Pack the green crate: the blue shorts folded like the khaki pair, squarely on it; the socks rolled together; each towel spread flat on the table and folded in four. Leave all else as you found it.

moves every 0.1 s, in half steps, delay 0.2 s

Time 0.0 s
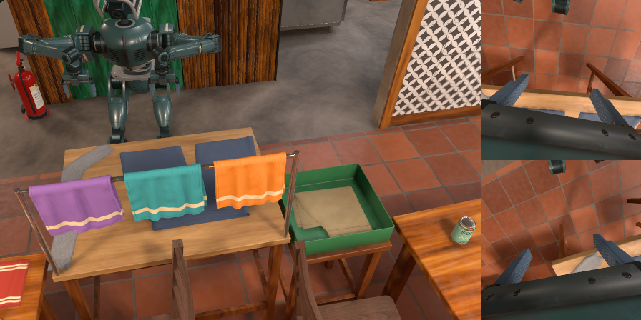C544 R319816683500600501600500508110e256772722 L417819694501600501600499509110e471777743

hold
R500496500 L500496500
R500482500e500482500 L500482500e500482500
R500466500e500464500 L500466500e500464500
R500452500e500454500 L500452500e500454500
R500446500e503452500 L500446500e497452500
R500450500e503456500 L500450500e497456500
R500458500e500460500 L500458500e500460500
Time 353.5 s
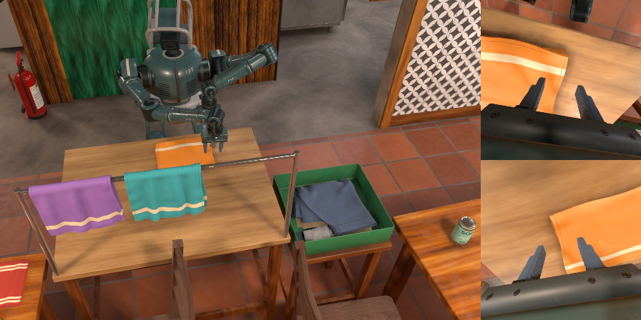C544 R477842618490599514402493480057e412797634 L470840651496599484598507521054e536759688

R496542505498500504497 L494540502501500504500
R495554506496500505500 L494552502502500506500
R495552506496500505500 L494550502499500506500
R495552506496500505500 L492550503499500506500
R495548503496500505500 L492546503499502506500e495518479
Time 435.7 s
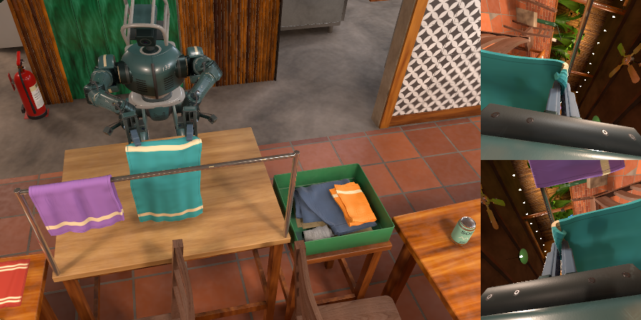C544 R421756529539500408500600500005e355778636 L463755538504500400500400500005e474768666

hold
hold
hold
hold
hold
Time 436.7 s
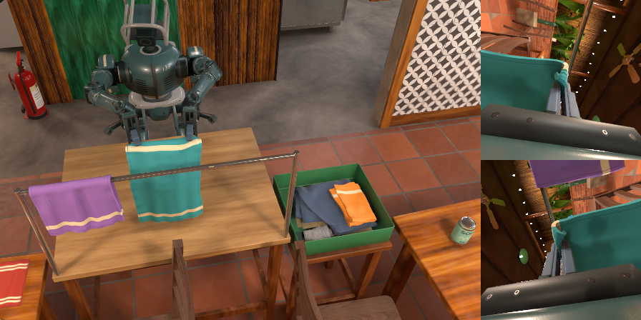C544 R421757530539501408500600501005e353778635 L462756539504501400500400499005e475768666

R487558555518500505500 L490556558518500505500e556470539
R485562566521500505500e428502502 L489560568521500505500e551468542
R485562569523500506500e437496507 L486562571523500506500
R485562569523500506500 L486562571523500506500
R485564566523500506500 L486564568522500504500
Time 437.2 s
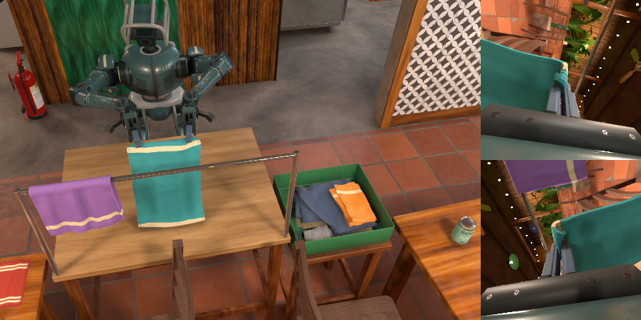C544 R418771544538516409496599516005e336780635 L459770553504516401504401484005e488762676

R487564565522500504500 L488564567522500504500
R487566565522500504500 L487564565522500504500
R485566566522500504500 L486564568522500504500e523488526
R485564566522500504500 L486562568522500504500e519488523
R485562569525500504500 L486560571525500504500e519490523
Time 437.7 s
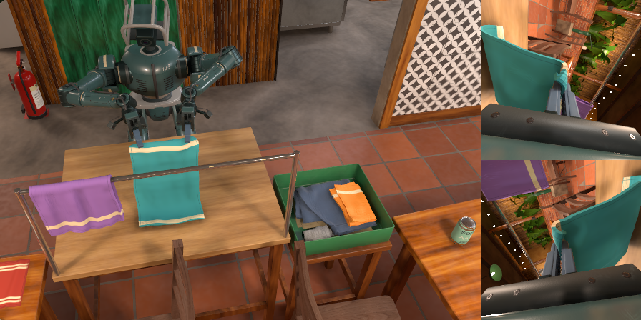C544 R414788562537534414492594534005e325782636 L456787571503534406508406466005e496759683

R486562571526500506500 L486560571526500506500e516492523
R485558574527500508500 L484558572526500506500
R485558574529500507500 L485558574528500505500
R484558572528500505500e479500508 L485558574528500505500
R485562569526500506500 L484560572526500506500
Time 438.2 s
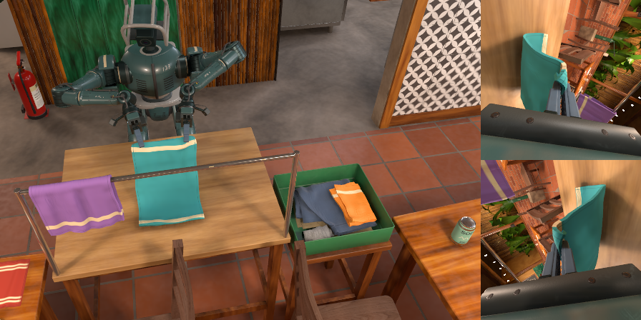C544 R410803580535554424488583554005e318784638 L451802590501554416512417446005e501757689

R486562568525500504500 L485562569526500506500
R487566565525500504500 L485564566525500504500e506502505
R486568564523500506500 L486566564523500506500e505502504
R486568564523500506500 L486568564522500504500
R487570562523500506500 L487570565523500506500
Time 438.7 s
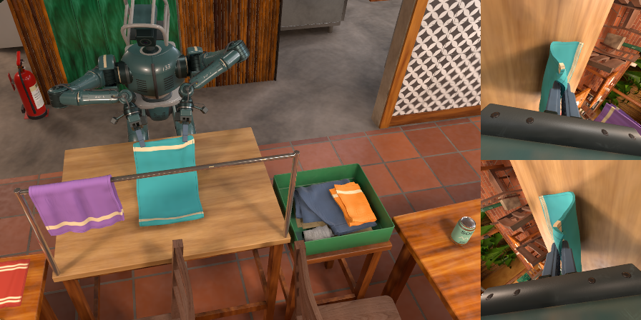C544 R406820598532571437484569570005e314786639 L447819607498571430516431430005e504758691

R487570562523500506500 L487570562522500504500
R487570562523500506500 L487568562522500504500
R487568562522500504500e493518500 L486568564522500504500
R487568562519500503500e496516501 L486568564521500505500
R486568564519500503500 L486568564521500505500e499514488
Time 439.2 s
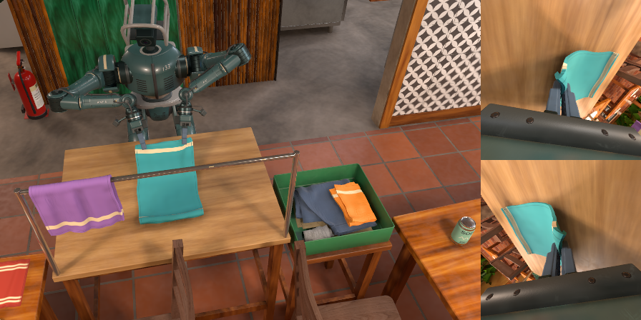C544 R402838615528583453482553583005e312792639 L444837624494583445519447418005e506762689

R487568565521500505500 L486566564521500505500
R487564562521500505500 L486562564521500505500
R491552553518500505500 L489550554517500503500
R493536539514500502500 L491536540514500502500
R496518522508500501500 L496518522
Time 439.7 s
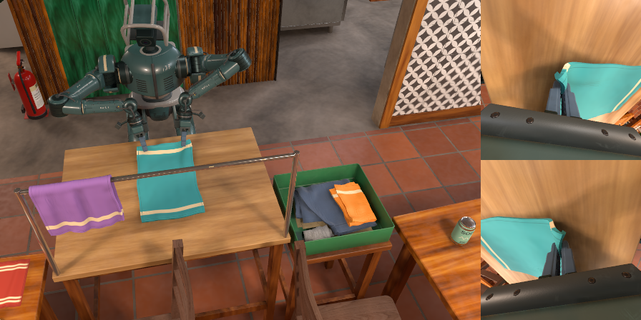C544 R399854630525591467480538590005e311798639 L440853639491591459521462410004e506767686

hold
hold
R500500500 L500504500
R500500500502500499510 L500504500503500500510
R500500503508500501505 L500504503510500500505
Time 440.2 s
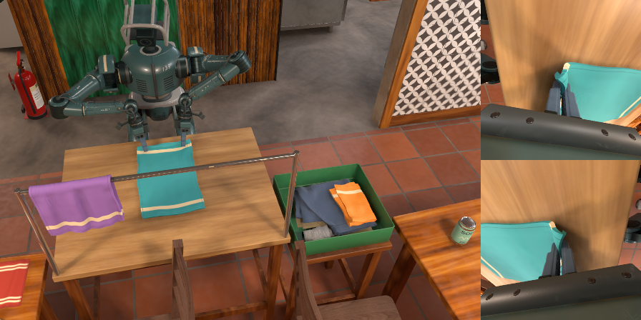C544 R398856633524592470480535592005e311799638 L439855642490592462521465409005e506768685

R499498506515500504522 L497500507516502501514
R499496513521498505500 L496496512522502504500
R498496518525498504531 L495494518528500505531
R497496524522500504500 L494494523525500504500e497498500
R496496525519500503524 L493494525519500503524
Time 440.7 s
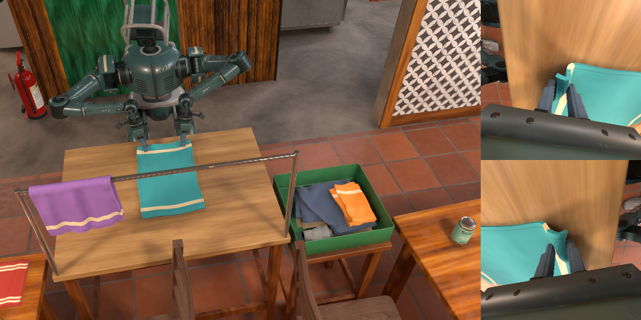C544 R398856636522596484478521595031e311799638 L439855645488596477521480404031e506768685

R496490522517500503500 L495490521515500504500
R496484512516500501500 L498484514513500505500
R499468506512500499500 L499470506511500505500
R500456500509500499500 L500454500509500506500
R500452497506500498500 L500452497506500505500
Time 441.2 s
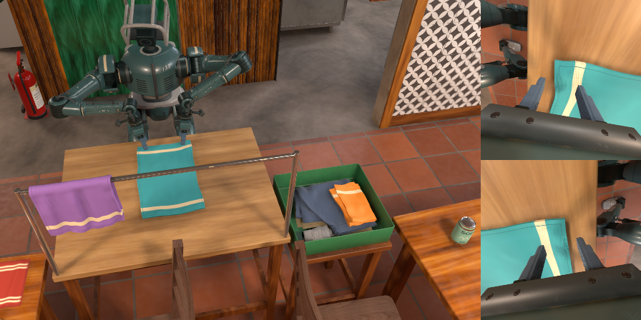C544 R397852640520598498478506597055e311798638 L438851649484598490522494403055e507768687

R500462497503500498500 L502462496
R500478497502500499500 L499478498501500502500
L499492498
hold
R500500500
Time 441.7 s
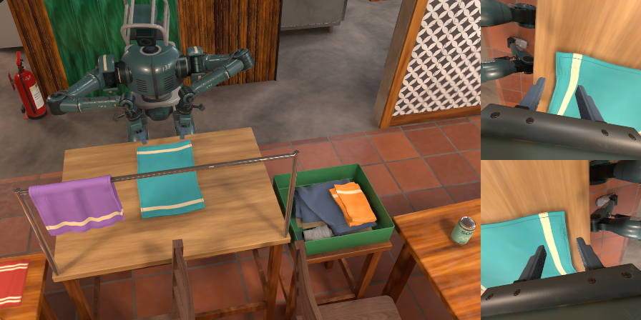C544 R397844639521598501478504598055e311795639 L437843648481598493522497402055e509767689

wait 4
R499500498
hold
hold
hold
R505500482503500500500e506494498 L506498481e494498495
R510498462 L510496459502500499500e492502489
R513496435502500503500 L516496435504500499500e486510476
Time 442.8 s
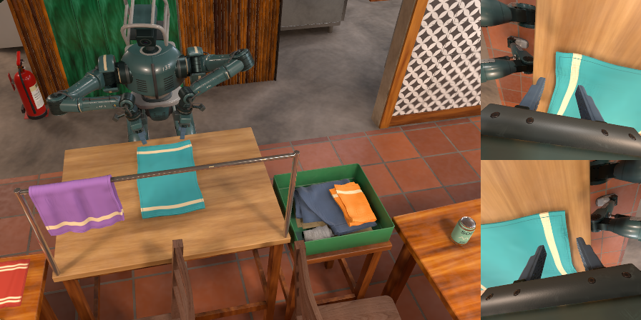C544 R397844638521598502478503598055e311794639 L438843647481598493522497402055e509767689

R513496418503500505500 L519498419506500498500e480516468
R515496406503500505500 L522496409506500498500e474518462
R515496406505500504500 L522496409e470520460
R515494406503500505500 L522496409503500498500e466520458
R515494406502500503500 L524498408505500497500e459522455
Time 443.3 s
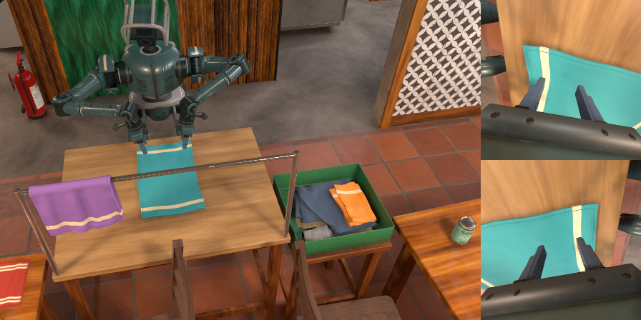C544 R401843617517598505478499598055e320794635 L443841626482598497522501402055e504771681

R517494405502500503500 L524498408506500498500e452526453
R517494405502500503500 L522496409506500498500e446528455
R517494405503500505500 L522496406503500498500e437532451
R515494409503500505500 L522496409503500498500e427536451
R513496425 L519498426
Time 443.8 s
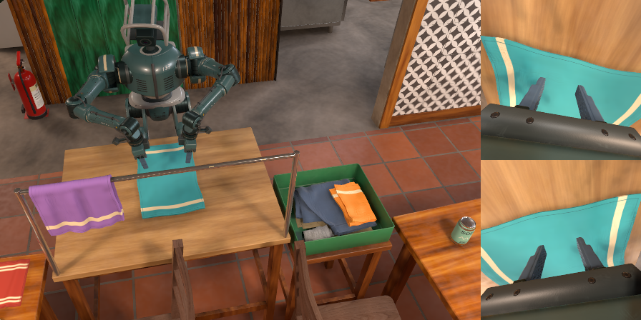C544 R406841593514599509478494597055e338794632 L450840603484599502521506402055e490778668

R510496444500500503500 L514498446502498499500
R505498469 L508498470
L502498489
hold
hold
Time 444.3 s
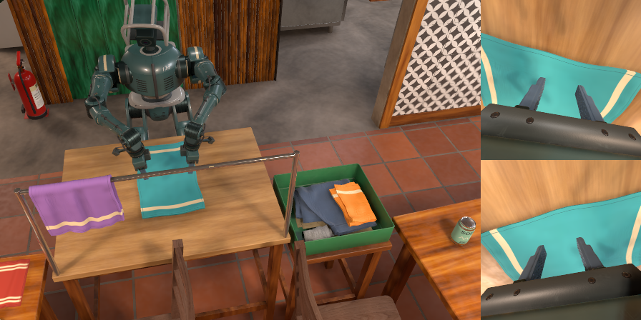C544 R408841581512599510478492597055e353794632 L453840591485599504522508403055e478785661

hold
hold
B504500500
B515501500
B530501499
B545502499
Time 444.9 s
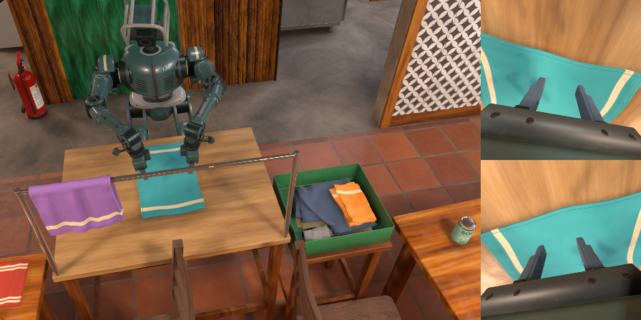C544 R408840579512599510478493597055e353793630 L453839589485599503522507403055e479784659

R500502497 B555502499
B560502499
B559502499
B552502499
B542502499
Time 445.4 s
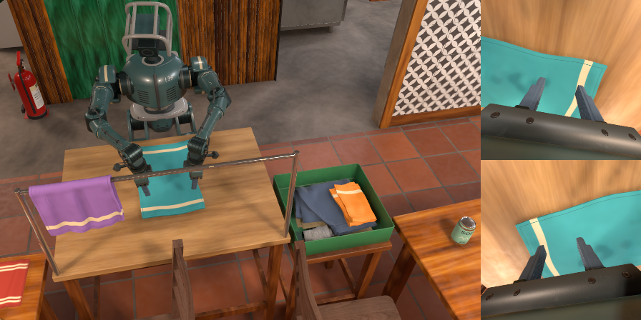C544 R415841552512599510478493597055e360793604 L460840562485599504521507403055e486784633

B527501499
B512500500
hold
hold
hold
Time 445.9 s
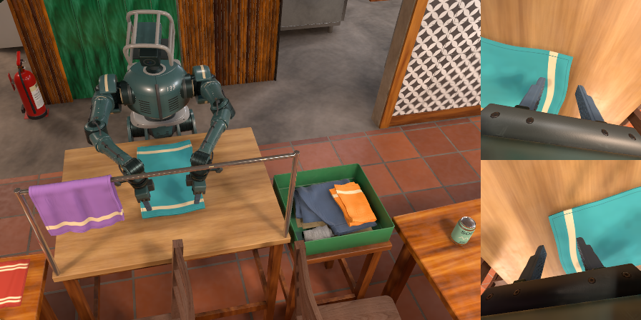C544 R418841540512599510479493597055e363793591 L463840549485599504521507403055e489785620

hold
hold
hold
R499516498500500500497 L504516499500500500497
R499534496500500500495 L508532497500500500495
R499544496 L509542496
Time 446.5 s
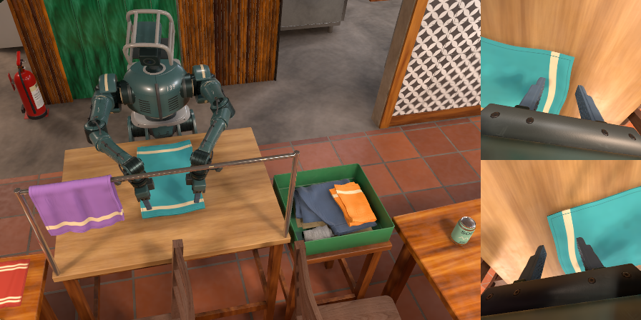C544 R418841540512599510479493597052e363794592 L463841550485599504521507403054e489785620

R500544497 L508540497
R499542498501500502500 L504540499
R500542497 L503540500
R502542499 L500540500503500500500
R500540500500500500497 L500536500503500500497
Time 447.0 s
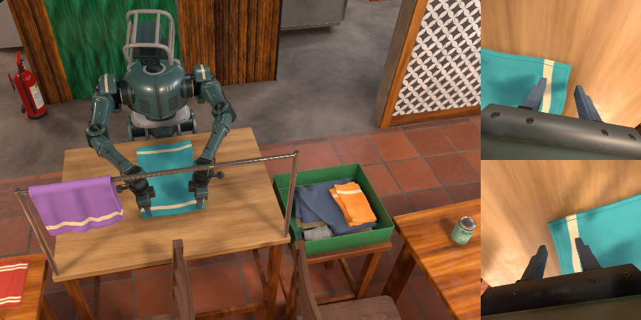C544 R418853539511599510479492597050e364800591 L465852549485599504521507403050e490791619

R500524500 L498524501500500500500
L500510500
hold
R500500500
L500500500
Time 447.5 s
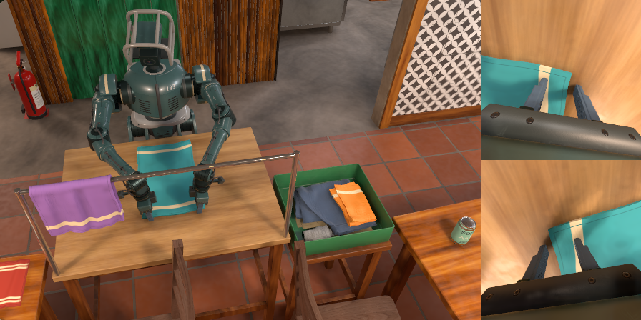C544 R418858539511599510479492597047e364803591 L465857549485599504521508403047e490794619

hold
hold
hold
hold
R500500503 L500498503
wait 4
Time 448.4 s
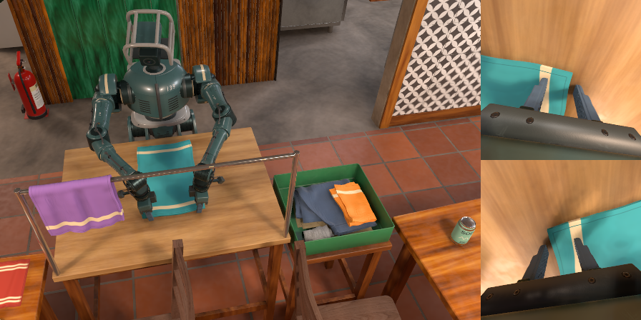C544 R418858539511599510479492597047e363803591 L464856549485599504521508403047e490793619

R500502500 L500504500
R500504500 L500506500
R500506500 L500506500
R500506500 L498508501
R500506500
hold
R501508502502500499500
